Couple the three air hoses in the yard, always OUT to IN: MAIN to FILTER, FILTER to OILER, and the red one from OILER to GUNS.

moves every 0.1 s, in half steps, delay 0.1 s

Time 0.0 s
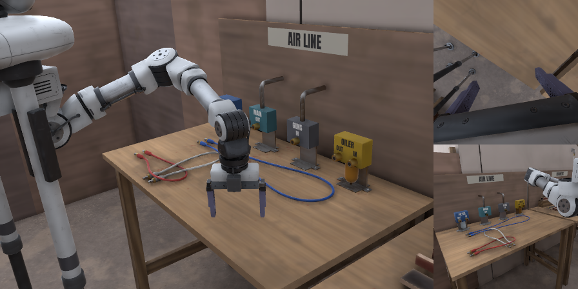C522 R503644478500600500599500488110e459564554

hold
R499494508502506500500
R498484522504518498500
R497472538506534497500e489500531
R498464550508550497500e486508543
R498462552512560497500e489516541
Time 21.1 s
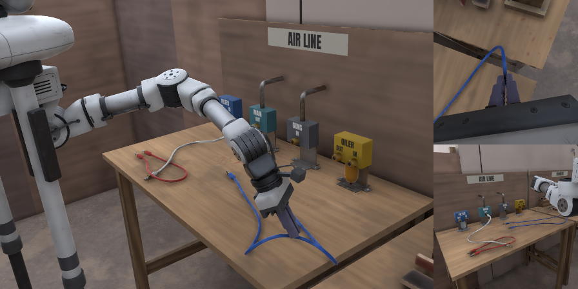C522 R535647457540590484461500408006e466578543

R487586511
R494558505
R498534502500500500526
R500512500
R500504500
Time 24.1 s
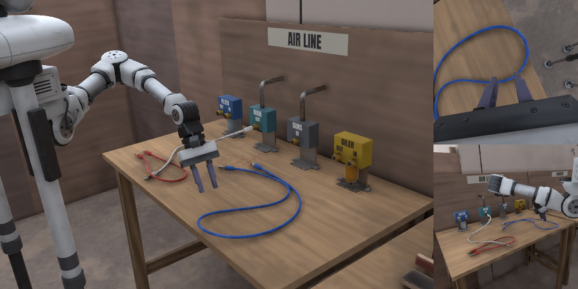C522 R483650525523590462408507462032e406573610

R437500609498544504500
R437500609498544504500
R437498609498544506500
R436498611498544506500
R436498611499542506500
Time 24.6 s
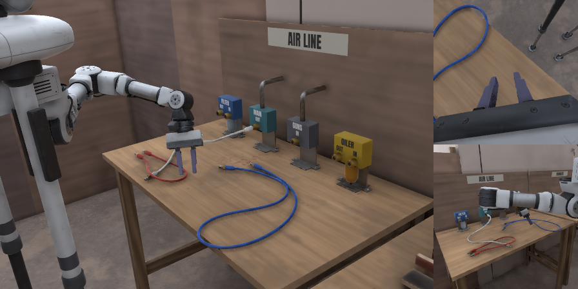C522 R466649554504589454400505502032e381584617

R436498611499538506500
R436498611499536506500
R436500611500534504500
R434502611502532504500
R435508609502530504500
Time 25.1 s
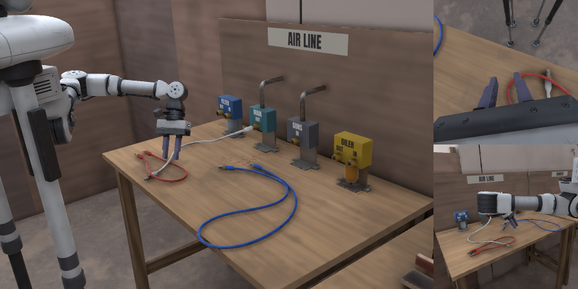C522 R449649583484588455407502537032e368586617

R438526595502524504500
R445546576502518504500
R464550541
R481540512
R494522499
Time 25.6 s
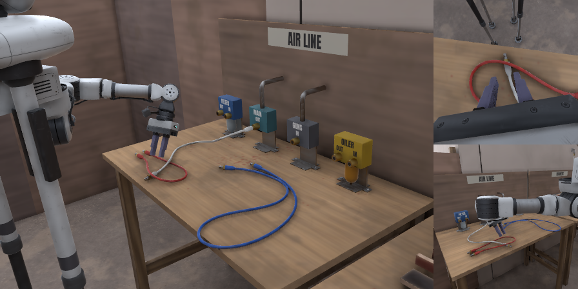C522 R433656607473587460417500556032e362590616

hold
R502500500500502500500
R500500500
R500500500500500500500
R500504500500500500494
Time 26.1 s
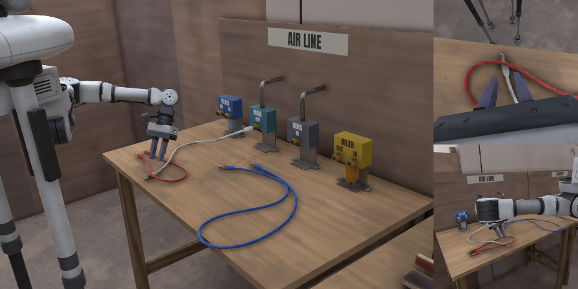C522 R432659607472587460418500557032e361591616

R502518500500498500500e504502502
R502534498
R497546492
R493550487
R493538489
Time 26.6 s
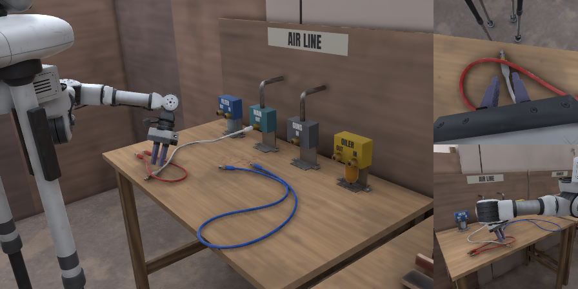C522 R432666606472587460417500556026e362594616

R495522490
R490510481
R482506476502500500475
R485502485
R492500495
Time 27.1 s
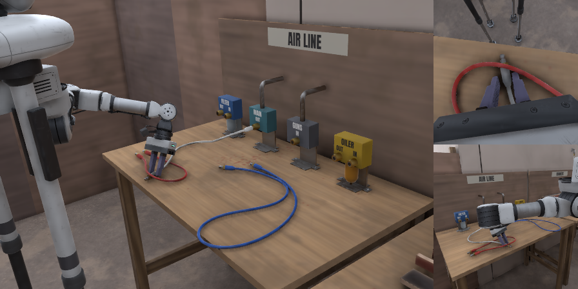C522 R429672602472588460417500556026e359596615

hold
hold
hold
hold
hold
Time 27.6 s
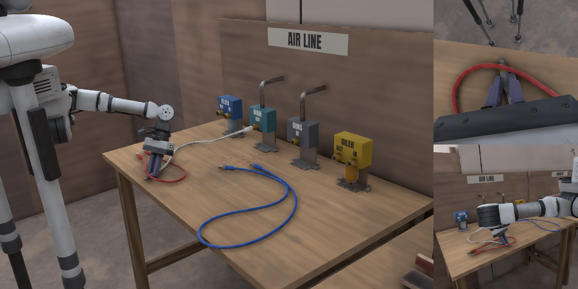C522 R428672601472588461417499556015e358596615

hold
hold
R505500508
R514498521
R530498545
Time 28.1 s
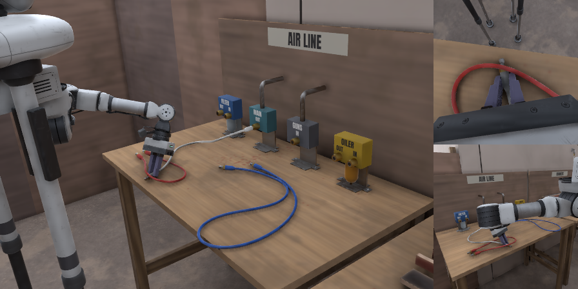C522 R429672602472588461417499556015e359596615

R545496564500496500500
R552484573498480498500
R552472573498462498500
R543462562500446498500
R534456549500438496500
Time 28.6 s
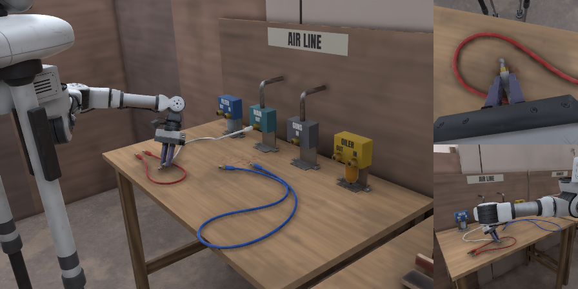C522 R440668618479587456410501544015e369597617

R529454541500436496500
R525458536500436496500
R525462534500436496500
R525466536500436496500
R527472538500436496500
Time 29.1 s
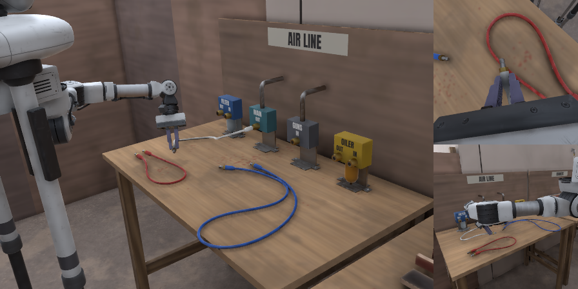C522 R448657629510587452401503486015e363594616

R527476538500436496500e470484494
R527480538502436496500e472478494
R527482540502436496500
R527484542502436496500
R527486542502436498500
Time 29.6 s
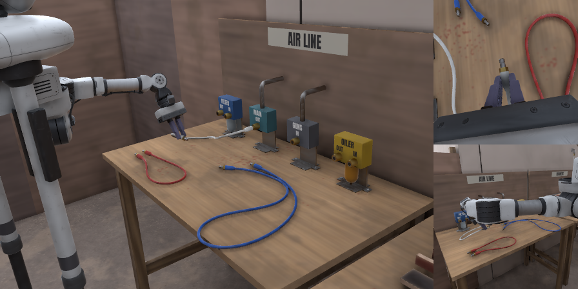C522 R455651639535587465422506437015e356590615

R527490542504436498500
R526492544504436498500
R528494547504436498500
R532492547504436498500
R534494547504436500500
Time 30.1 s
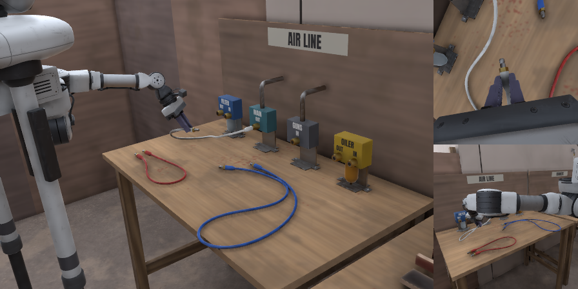C522 R462648651549587494471509405015e355581614

R536496547504434500500
R542496550504434500500
R548496552504436500500
R558500555504442500500e594492504
R562504555502452502500
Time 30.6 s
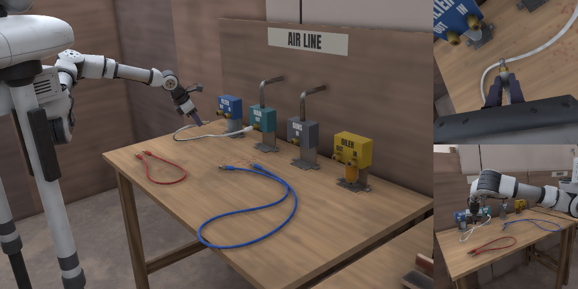C522 R474647665541587527535512407015e372567613

R552506545502470502500
R536504529
R517502513
hold
hold
